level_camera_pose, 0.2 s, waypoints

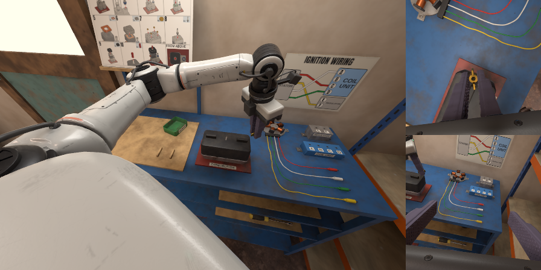R 398 141 -22, 14 50 86, 99 -5 -13, 128. L 194 346 384, 20 97 17, 35 9 -93, 15. Base. Head 42 43. Camera 499, 0 68 73, 100 0 0
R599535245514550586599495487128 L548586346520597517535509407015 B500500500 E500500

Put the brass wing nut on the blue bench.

L558593344521596516531509405000
